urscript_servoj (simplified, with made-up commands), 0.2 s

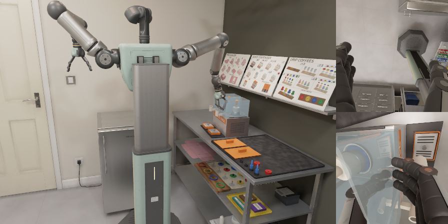R joints -13 115 -43 104 -36 -4 21, 266 -694 241, -4 -30 -95, 12 95 -30, 1, tips 0 -11 145, 23 8 146, 0 8 146, -23 8 146. L joints 1 137 9 121 -69 43 -137, 392 399 564, 0 0 -100, 0 -100 0, 126, tips 0 76 145, 23 -74 147, 0 -74 147, -23 -74 147. Torso joints 936. Base. Camera -1394 298 728, 92 -29 -27, -30 -96 1
right: servoj([-0.2240, 2.0083, -0.7545, 1.8212, -0.6352, -0.0762, 0.3641])
right: rq_move(253)
right: set_thumb([0.000, -0.011, 0.145])
right: set_index([0.023, 0.008, 0.146])
right: set_middle([0.000, 0.008, 0.146])
right: set_ring([-0.023, 0.008, 0.146])
left: servoj([0.0112, 2.3830, 0.1631, 2.1054, -1.1980, 0.7580, -2.3914])
left: rq_move(0)
left: set_thumb([0.000, 0.076, 0.145])
left: set_index([0.023, -0.074, 0.147])
left: set_middle([0.000, -0.074, 0.147])
left: set_ring([-0.023, -0.074, 0.147])
set_torso([0.936])
set_base([0.000, 0.000, 0.0000])

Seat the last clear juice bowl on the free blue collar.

right: servoj([-0.2280, 2.0072, -0.7492, 1.8271, -0.6414, -0.0906, 0.3695])
right: rq_move(242)
right: set_thumb([0.000, -0.015, 0.145])
right: set_index([0.023, 0.013, 0.146])
right: set_middle([0.000, 0.013, 0.146])
right: set_ring([-0.023, 0.013, 0.146])
